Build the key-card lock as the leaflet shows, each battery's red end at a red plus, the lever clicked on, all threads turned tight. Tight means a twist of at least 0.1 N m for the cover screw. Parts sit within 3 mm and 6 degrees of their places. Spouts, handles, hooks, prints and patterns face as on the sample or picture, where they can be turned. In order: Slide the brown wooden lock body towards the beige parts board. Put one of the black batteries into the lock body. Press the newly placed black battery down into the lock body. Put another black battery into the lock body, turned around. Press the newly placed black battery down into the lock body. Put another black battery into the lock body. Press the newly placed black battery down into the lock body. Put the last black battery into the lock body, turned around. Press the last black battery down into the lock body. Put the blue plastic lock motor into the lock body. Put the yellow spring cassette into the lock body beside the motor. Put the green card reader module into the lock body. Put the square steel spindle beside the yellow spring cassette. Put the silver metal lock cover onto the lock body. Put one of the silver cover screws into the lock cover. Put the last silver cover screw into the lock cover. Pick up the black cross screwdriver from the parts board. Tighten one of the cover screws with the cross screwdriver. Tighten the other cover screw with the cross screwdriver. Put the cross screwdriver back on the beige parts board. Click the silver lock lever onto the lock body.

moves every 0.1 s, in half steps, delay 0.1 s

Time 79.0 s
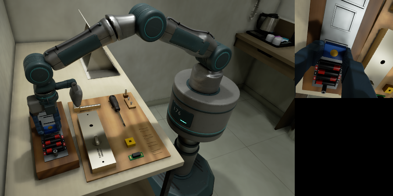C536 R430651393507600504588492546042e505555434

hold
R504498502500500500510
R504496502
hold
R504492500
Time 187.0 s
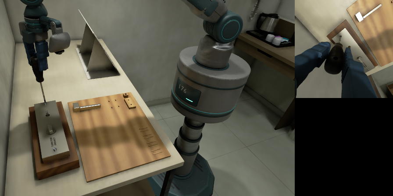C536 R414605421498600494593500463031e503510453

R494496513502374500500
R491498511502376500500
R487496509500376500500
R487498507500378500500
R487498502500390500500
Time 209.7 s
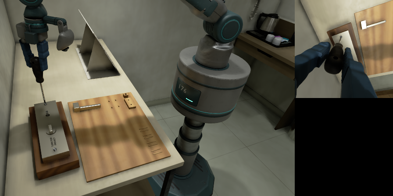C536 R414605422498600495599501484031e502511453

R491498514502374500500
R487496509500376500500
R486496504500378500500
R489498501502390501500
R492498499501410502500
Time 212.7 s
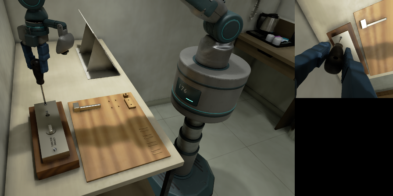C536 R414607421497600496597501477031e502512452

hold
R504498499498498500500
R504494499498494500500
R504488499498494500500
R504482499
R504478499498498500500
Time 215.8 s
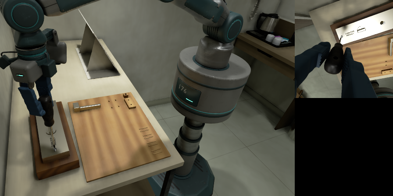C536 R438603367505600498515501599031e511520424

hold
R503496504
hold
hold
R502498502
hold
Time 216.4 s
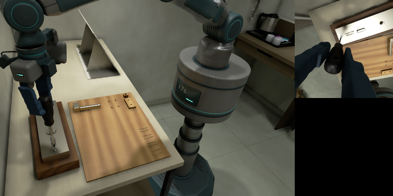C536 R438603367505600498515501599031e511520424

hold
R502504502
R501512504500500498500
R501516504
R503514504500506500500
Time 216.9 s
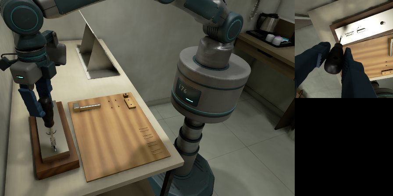C536 R438605368506600498515501599031e510521424

R509506503500532502500
R514504502500566500500
R516504500500598500500
R518504497499616498500
R520504495498624501500
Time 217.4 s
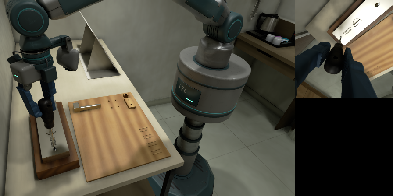C536 R440606368504600496561501579031e512518425

R520504492497626500500
R516504487497626501500
R512504485498626499500
R509504483498626500500
R505504484496628500500
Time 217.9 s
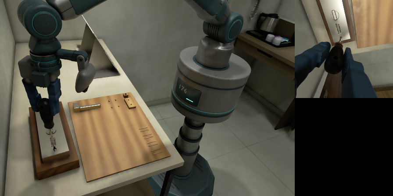C536 R443606365499600495600501493031e516512424

R501504483496628501500
R497502483496626500500
R492502486497626500500
R491502489497624500500
R490502492497610501500
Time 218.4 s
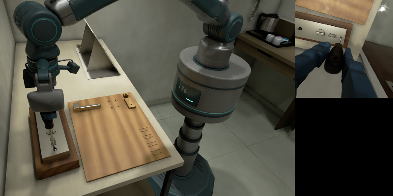C536 R442606360495600500528501404031e517516421

R490502496498590502500
R496502500498554502500
R500502502498522500500
R502502501
hold
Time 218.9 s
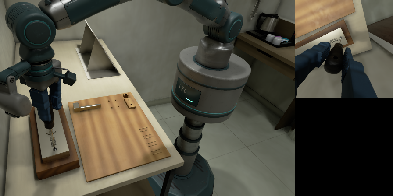C536 R441606359495600502476501403031e515521419

hold
R502494501498496500500
R505486503500488500500
R507482504500466500500
R512484508500438500500
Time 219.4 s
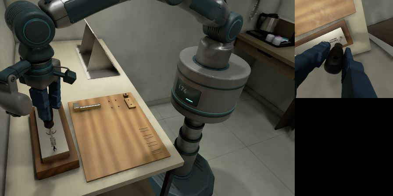C536 R441605359495600502481501402031e515521419

R514490512500408500500
R514494514500388500500
R514496516500378500500
R510498519503376499500
R506496520503374499500
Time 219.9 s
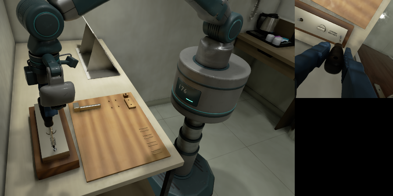C536 R443604362495600497564501423031e518512422

R503498520501374499500
R498496520500376500500
R494496519500376500500
R490496515502374500500
R489498513502374500500
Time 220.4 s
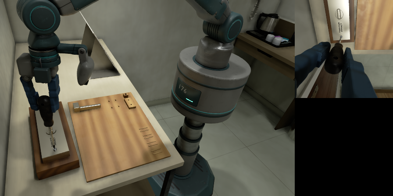C536 R443604366500600494599501511031e516511426

R486498510502374501500
R484496507500378500500
R486498503500390500500
R490500499500410500500
R497502499501446502500
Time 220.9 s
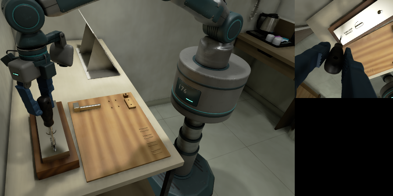C536 R439604368505600497538501592031e511519425

R502506501
R502510502498496502500
R504510501498506500500
R507506503498532500500
R512504502498566500500
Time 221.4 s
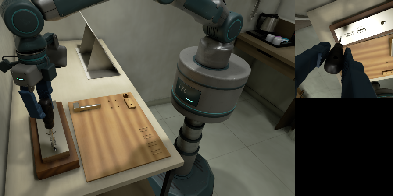C536 R438606368505600498518501598031e510522424

R516504500498598500500
R520504496498616501500
R519504493497624499500
R519504490497626500500
R513504487497628501500
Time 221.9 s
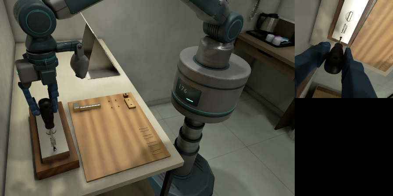C536 R442606367501600495589501546031e514514425

R512504485498628499500
R508504483496626499500
R505504484496626500500
R501504483496626501500
R496502484498628501500
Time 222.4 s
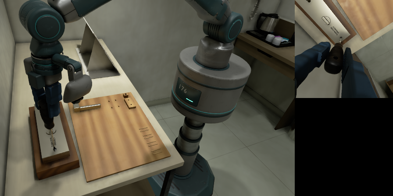C536 R444606363496600497581501441031e517512423

R492502485499628501500
R489502488496624502500
R490502494497610503500
R490502496498590502500
R494502500498556502500
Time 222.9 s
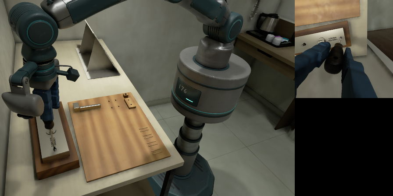C536 R441606360495600502491502400031e516519419

hold
hold
hold
hold
R501494502500496500500
R503488503500488500500
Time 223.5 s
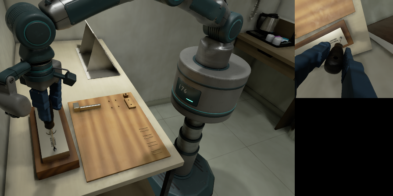C536 R441606359495600503475501403031e515521418

R507484504500466500500
R512484508498438500500
R514490512500408500500
R514494516500388500500
R511496518502378498500
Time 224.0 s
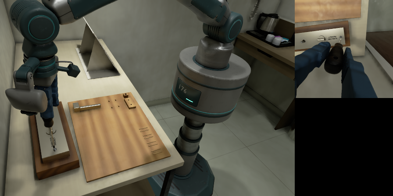C536 R442604360494600500516501401031e517516420

R510496519503376499500
R505496518503374499500
R503498520501374499500
R498498520502374499500
R494498519500376500500
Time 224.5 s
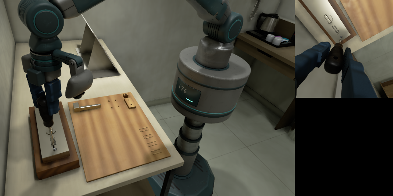C536 R443604364497600495595501468031e517511424

R492496515500376500500
R489498513502374500500
R486498510502374501500
R484498507502376501500
R486496503500390500500
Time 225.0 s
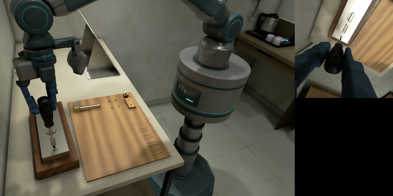C536 R440604368503600496571501570031e513515426

R490498499500410500500
R496502500500448500500
R500506500499480502500
R504510501
R507510503500504500500
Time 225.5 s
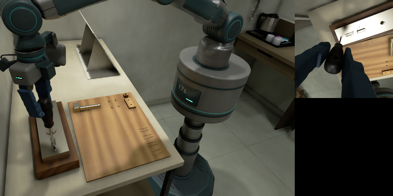C536 R437605368505600498515501599031e510522424

R509508503500532500500
R512506502498566500500
R516506500498598500500
R518506497498616501500
R519506493499624498500
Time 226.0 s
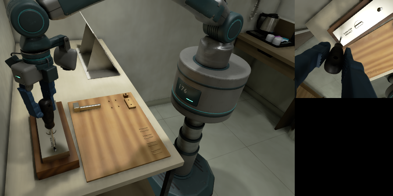C536 R439606368503600496552502585031e512517425

R519506490497626500500
R515506488497628501500
R512506485497628501500
R508506485496628499500
R505506484496626500500
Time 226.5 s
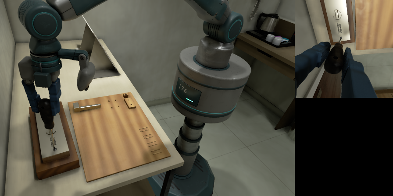C536 R443606365498600496600502493031e516512424

R500506485496626501500
R496504484498628501500
R492504485497628500500
R491504489497624500500
R490504494497612501500
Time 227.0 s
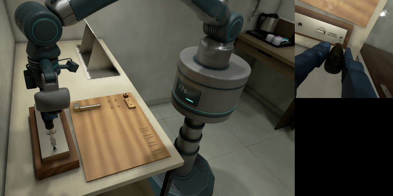C536 R443606361495600500538502408031e516516420

R491504496498592502500
R494504500498556502500
hold
hold
hold
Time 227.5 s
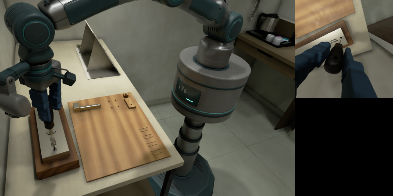C536 R441606359495600503475501403031e515522418

hold
R503498503500496500500
R503490503498488501500
R508486506498466500500
R512484508500440500500
R514490512502408500500
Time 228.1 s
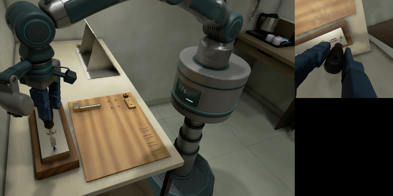C536 R441605360495600501486501401031e515519419

R514494514502388500500
R511496518500378500500
R510496519500376500500
R506496520501374498500
R503498520503374500500
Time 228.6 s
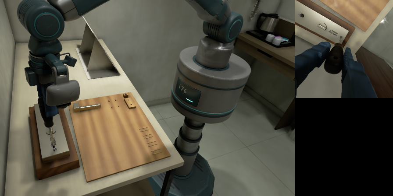C536 R443604363495600496572501430031e518511423

R497498518502374499500
R493496517502374499500
R490496515502374500500
R488498513500376500500
R486498510500376500500
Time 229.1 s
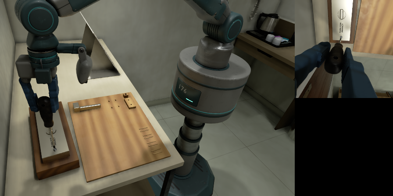C536 R442604367501600495594501533031e515512426

R484498507502378501500
R487498502501390501500
R490498499501410502500
R496500500498446501500
R501506502498478501500
